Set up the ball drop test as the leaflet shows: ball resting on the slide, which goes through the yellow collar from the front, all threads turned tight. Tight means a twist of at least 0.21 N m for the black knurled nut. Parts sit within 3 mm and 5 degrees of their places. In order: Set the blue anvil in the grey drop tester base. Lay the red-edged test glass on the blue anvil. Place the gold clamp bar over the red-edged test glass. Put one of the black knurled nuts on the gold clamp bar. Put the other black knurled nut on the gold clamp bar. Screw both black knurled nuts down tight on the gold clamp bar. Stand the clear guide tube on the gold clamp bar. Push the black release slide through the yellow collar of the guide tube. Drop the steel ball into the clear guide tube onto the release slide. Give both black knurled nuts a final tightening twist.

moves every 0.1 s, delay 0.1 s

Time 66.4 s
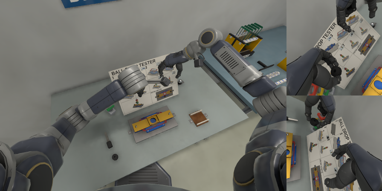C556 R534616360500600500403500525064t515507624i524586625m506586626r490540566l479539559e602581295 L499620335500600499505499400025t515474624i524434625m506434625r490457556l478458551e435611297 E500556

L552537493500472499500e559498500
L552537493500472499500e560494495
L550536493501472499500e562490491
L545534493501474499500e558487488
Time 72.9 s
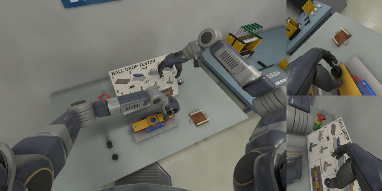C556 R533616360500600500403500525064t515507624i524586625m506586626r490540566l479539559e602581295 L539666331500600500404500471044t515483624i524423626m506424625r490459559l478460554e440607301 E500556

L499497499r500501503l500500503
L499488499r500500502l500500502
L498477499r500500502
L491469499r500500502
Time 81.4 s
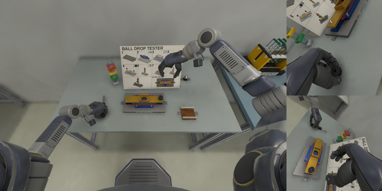C556 R533616361500600500403500525045t515517625i524576625m506578625r490540566l479539559e602581295 L434680334500600500442500418026t515475625i524434626m507434626r490460566l479461559e399616240 E500556

R499505498500504500500t500501500 L500499499t501489497r500500497l501500497
R499512498500509500500 L500497499t501488497i499507498m499506498r500500497
R498521498500516500500 L500491499i499507499r500500497l501500498
R496529497500523500500 L501486499r500500497l500500498
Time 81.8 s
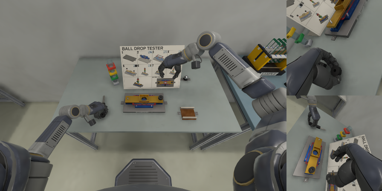C556 R533619360500600500405500532043t515518624i524576625m506576625r490540566l479539559e603583294 L434679334500600500442500418024t515473624i524434625m506434625r490460562l479461556e399616240 E500556

R496534496501527500500e504516485 L503484501m500506498r500500497l500500498
R495536496501528500500t500499500 L505483502500499500500
R495536496500528500500 L511483505500492500500r500499498l500499498
R494536497500528500500 L518482510500485500500
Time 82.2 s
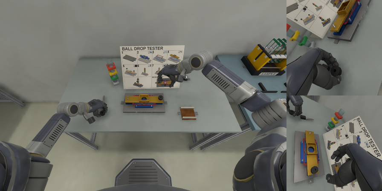C556 R531634360500600500424500565043t515518625i524576625m506577625r490540566l479539559e604591288 L435673334500600500443500418024t515474624i523435626m506434625r490460559l479461554e398615240 E500556

R495536497501528500500 L528480517500478500500
R496535497501526500500 L536478522500473500500t500489497r499499499l500499499
R498533498500519500500 L538478523500471500500
R499532499500510499500e488516495 L536480521501472501500e530513535
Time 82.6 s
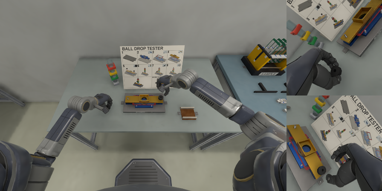C556 R529650359500600500457500590044t515517624i524576625m506577625r490540566l479539559e599603283 L447664342500600499471500404024t515474624i523435626m506434625r490459558l479459552e409623246 E500556

R499528499501504499500e493510496 L533482519501474501500r500499499l500499499e517502542
R499522499 L531483519500476500500e512496548
R500517499500501500500 L530483518500476500500e514491552
R500512499 L531484518501476500500e518487552
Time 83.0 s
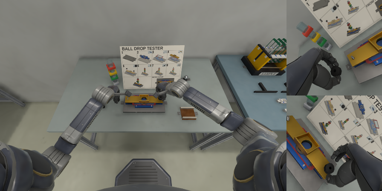C556 R528662358500600500466500594044t515517624i524576625m506577625r490540566l479539559e595608280 L461656351500600499510499401024t514474624i523435626m506434625r490458556l478458551e418625263 E500556

R501507499 L530489516501478500500
L522501511501485500500
L512511505501493500500
L505511501
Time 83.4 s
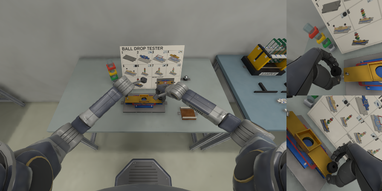C556 R528666358500600500466500594044t515517624i524576625m506577625r490540566l479539559e594609279 L473653358499600500540500408024t514474624i523435626m506434625r490458556l478458551e426620281 E500556

L501507499
hold
hold
hold
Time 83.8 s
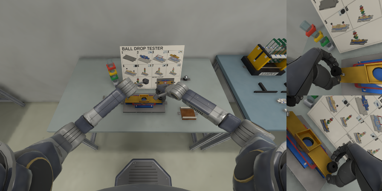C556 R528666358500600500466500594044t515517624i524576625m506577625r490540566l479539559e594609279 L474657359500600500542500409024t514474624i523435626m506434625r490458556l478458551e428621282 E500556

hold
hold
R500499499
R501499499
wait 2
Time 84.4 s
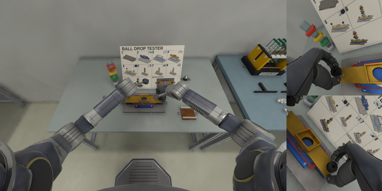C556 R528666358500600500466500594044t515517624i524576625m506577625r490540566l479539559e594609279 L474657359500600500542500409024t514474624i523435626m506434625r490458556l478458551e428621282 E500556

L499501499
L499508499
L499514498
L499514498
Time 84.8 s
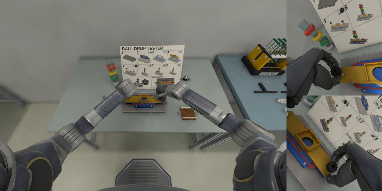C556 R528666358500600500466500594044t515517624i524576625m506577625r490540566l479539559e594609279 L474659359500600500542500409024t514474624i523435626m506434625r490458556l478458551e428621281 E500556

L499510499
L500506499
L500505499
hold
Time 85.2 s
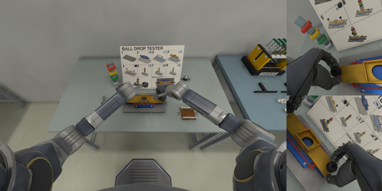C556 R528666358500600500466500594044t515517624i524576625m506577625r490540566l479539559e594609279 L474663359500600501542501409024t514474624i523435626m506434625r490458556l478458551e428622279 E500556

hold
hold
L500495498
L500488498
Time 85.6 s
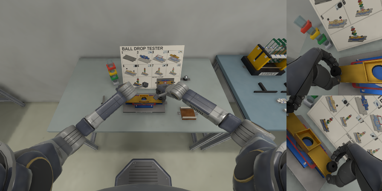C556 R528666358500600500466500594044t515517624i524576625m506577625r490540566l479539559e594609280 L474663359500600500542501409024t514474624i523435626m506434625r490458556l478458551e428622279 E500556

L500484499e497495508
L500486499
L499492499
L500497499
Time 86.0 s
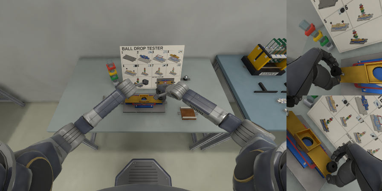C556 R528666358500600500466500594044t515517624i524576625m506577625r490540566l479539559e594609279 L474657358500600500542500409024t514474624i523435626m506434625r490458556l478458551e427621281 E500556

Lt502489498r500499499
hold
L499501499
L499507499
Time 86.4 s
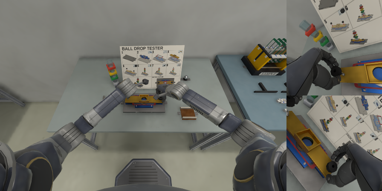C556 R528666358500600500466500594044t515517624i524576625m506577625r490540566l479539559e594609279 L474657358500600500542500409024t515474624i523435626m506435625r490457556l478458551e427621281 E500556

L499514500
L499514500
L500509499
L499506499
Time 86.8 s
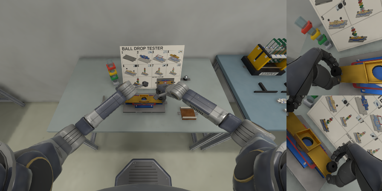C556 R528666358500600500466500594044t515517624i524576625m506577625r490540566l479539559e594609279 L474662359500600500542500409024t515474624i523435626m506435625r490457556l478458551e428622280 E500556

L499505499
hold
hold
L500504499
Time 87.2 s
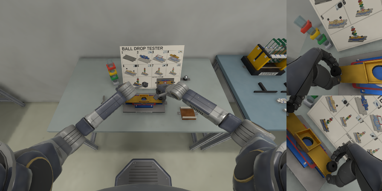C556 R528666359500600500466500594044t515517624i524576625m506577625r490540566l479539559e594609280 L473663359500600501542501409024t515474624i523435626m506435625r490457556l478458551e428622280 E500556

hold
L500503499
L499496499
L499488498
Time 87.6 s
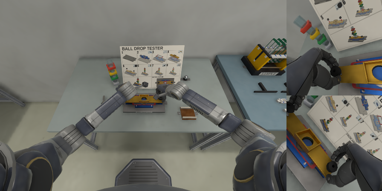C556 R528666359500600500466500594044t515517624i524576625m506577625r490540566l479539559e594609280 L474663359500600500542500409024t515474624i523436626m506435625r490457556l478458551e428622280 E500556

L500485499
L500486499
hold
L500497499
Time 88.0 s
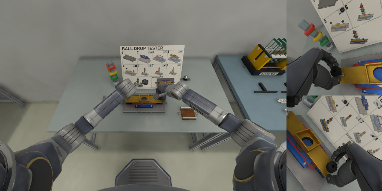C556 R528666358500600500466500594044t515517624i524576625m506577625r490540566l479539559e594609279 L474658359500600500542501409024t515474624i523435626m506435625r490457556l478458551e428621281 E500556

hold
hold
L499507499
L499514499
L500514498
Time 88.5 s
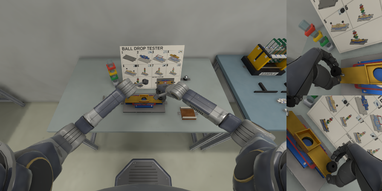C556 R528666358500600500466500594044t515517624i524576625m506577625r490540566l479539559e594609279 L474659359500600500542500409024t515474624i523435626m506435625r490457556l478458551e428621281 E500556

L500509499e499499501
L500506499
L499504499
L499504499
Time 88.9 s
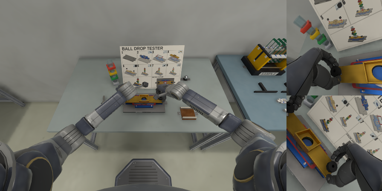C556 R528666358500600500466500594044t515517624i524576625m506577625r490540566l479539559e594609279 L474663359500600500542501409024t515474624i523436626m506435625r490457556l478458551e428622280 E500556

hold
hold
L499496499
L499488499
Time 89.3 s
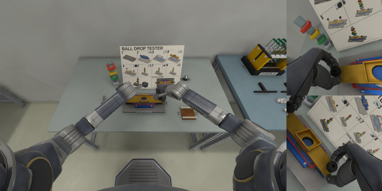C556 R528666359500600500466500594044t515517624i524576625m506577625r490540566l479539559e594609280 L474663359500600501542501409024t515474624i523436626m506435625r490457556l478458551e428622280 E500556

L500485499
L500486498
L500492498
L500497499
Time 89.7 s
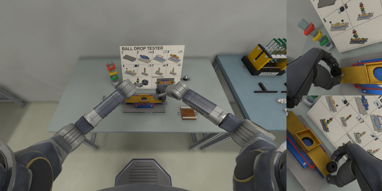C556 R528666358500600500466500594044t515517624i524576625m506577625r490540566l479539559e594609279 L474658359500600500542500409024t515474624i523436626m506435625r490457556l478458551e428621281 E500556

hold
hold
L499507499
L499515499
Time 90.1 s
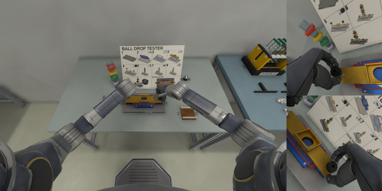C556 R528666358500600500466500594044t515517624i524576625m506577625r490540566l479539559e594609279 L474658359500600500542500409024t515474624i523436626m506435625r490457556l478458551e428621281 E500556

L500514498t500488497m500504499
L500509499
L499507499
L500506499
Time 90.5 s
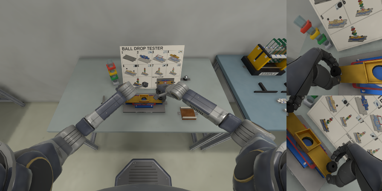C556 R528666358500600500466500594044t515517624i524576625m506577625r490540566l479539559e594609279 L474663359500600500542501409024t514474624i523436626m506435625r490457556l478458551e428622279 E500556

hold
hold
L499505499
hold
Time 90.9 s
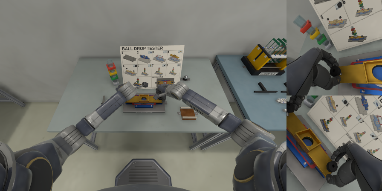C556 R528666359500600500466500594044t515517624i524576625m506577625r490540566l479539559e594609280 L474663359500600501542501409024t513474624i523436626m506434625r490457556l478458551e428622280 E500556

L499503498t502489498m500506498
L499497498
L499490499e497496506
L500485499
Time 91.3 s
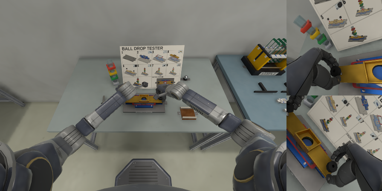C556 R528666358500600500466500594044t515517624i524576625m506577625r490540566l479539559e594609279 L473663359500600500542500409024t514474624i523436626m506434625r490457556l478458551e428622279 E500556

L500485498
L500491498
hold
hold
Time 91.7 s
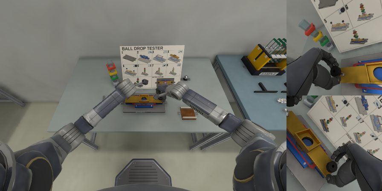C556 R528666358500600500466500594044t515517624i524576625m506577625r490540566l479539559e594609279 L473658359500600500542500409024t514474624i523436626m506435625r490457556l478458551e427621281 E500556

hold
L501507499501500502500
L502514498502499503500
L502513497502499502500
L500508498502500501500
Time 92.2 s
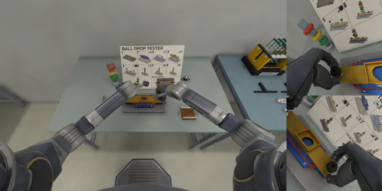C556 R528666358500600500466500594044t515517624i524576625m506577625r490540566l479539559e594609279 L474661359497600502542503409024t514474624i523436626m506435625r490457556l478458551e428621281 E500556

L499505499
L499505499
hold
hold
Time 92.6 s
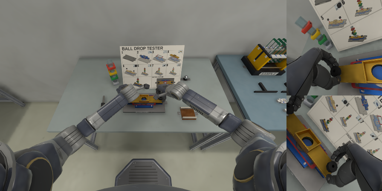C556 R528666358500600500466500594044t515517624i524576625m506577625r490540566l479539559e594609279 L474664359496600503542504409024t514474624i523436626m506435625r490457556l478458551e429622279 E500556

hold
L500502499
L500504499
L499505499
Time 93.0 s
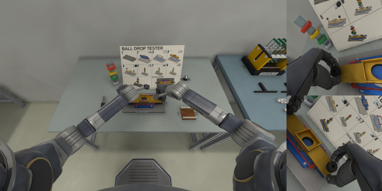C556 R528666358500600500466500594044t515517624i524576625m506577625r490540566l479539559e594609279 L474665358496600503542504409024t514474624i523436626m506435625r490457556l478458551e429622279 E500556

L499504499500504500500
L499502499500523500500e484501489
L499502499500543500500
L499501499500551500500e465493484
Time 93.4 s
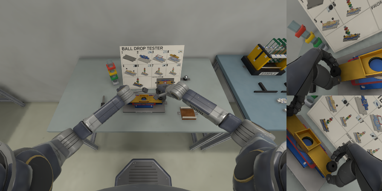C556 R528666358500600500466500594044t515517624i524576625m506577625r490540566l479539559e594609280 L474666359497600504520504402024t515475624i523436625m506435625r490457556l478458551e425623277 E500556

R499500500 L500501499500550500500
L500502499500546500500
L499502498500541499500m500503499e465468519
L499502498500538499500
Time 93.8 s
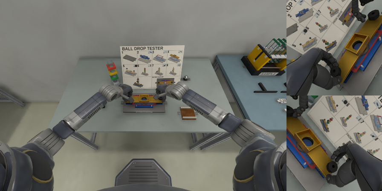C556 R528666359500600500466500594044t515517624i524576625m506577625r490540566l479539559e594609280 L475666359500600505450504413024t515475624i523436625m506436625r490457556l478458551e411617275 E500556

L499502499499537500500
L499502499499537500500
L499502499500537500500
L499502499500540500500
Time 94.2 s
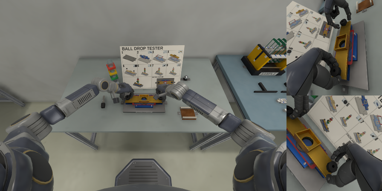C556 R528666359500600500466500594044t515517624i524576625m506577625r490540566l479539559e594609280 L474666358502600504412503452024t516474624i523436626m506435625r490457556l478458551e402604285 E500556

L499502499500545499500
L499501500500539499500
L500501500500521499500
L500501499
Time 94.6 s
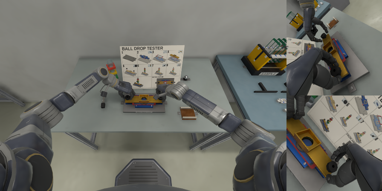C556 R528666358500600500466500594044t515517624i524576625m506577625r490540566l479539559e594609279 L474666358504600502400504507024t516474624i523435626m506435625r490457556l478458551e411600295 E500556

hold
Lt498489497m500504499
L500499499
hold
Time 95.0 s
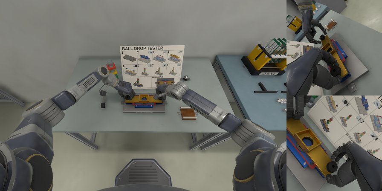C556 R528666358500600500466500594044t515517624i524576625m506577625r490540566l479539559e594609279 L474666358505600502400505508024t516474624i523435626m506435625r490457556l478458551e412600297 E500556

hold
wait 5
Lt499492498i500505498m500504499
Lt499497500i500502500m500501500
Lt500501500i500499500m500499500
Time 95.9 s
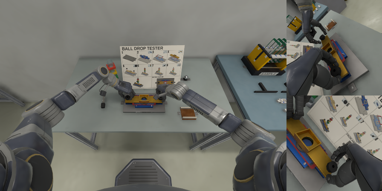C556 R528666358500600500466500594044t515517624i524576625m506577625r490540566l479539559e594609279 L474666358505600502400505508024t515474624i524435626m506435625r490457556l478458551e412600296 E500556

Lt500502500i499498500m500498500
Lt500503500i499496500m500496500
Lt500504500i500495500m500495500
Lt500507500i500490500m500492500r500502504l501502503
Lt500505500r500501503l500501503
